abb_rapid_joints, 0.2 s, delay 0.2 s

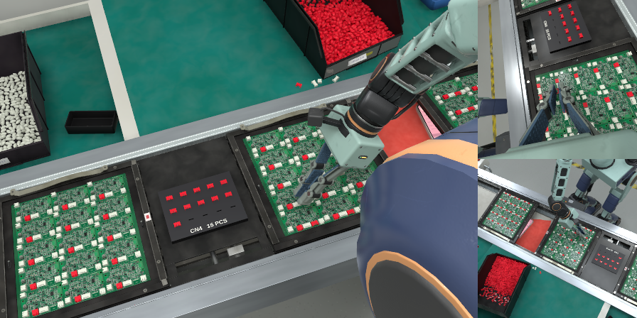R joints -7 34 4 114 42 44 50, 429 214 71, -14 48 -86, 96 29 0, 8. Torso joints 276. Base. Camera -141 300 898, 62 4 -78, -1 -100 -6
MoveAbsJ [-6.7,33.9,4.1,113.6,41.8,44.5,49.9], vmax, fine, tool0;
g_MoveTo 8.0;
Set_torso [276.2];
Set_base [0.0,0.0,0.0];

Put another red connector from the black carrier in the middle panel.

MoveAbsJ [-6.7,34.5,4.0,113.4,41.7,44.2,49.7], vmax, fine, tool0;
g_MoveTo 5.5;
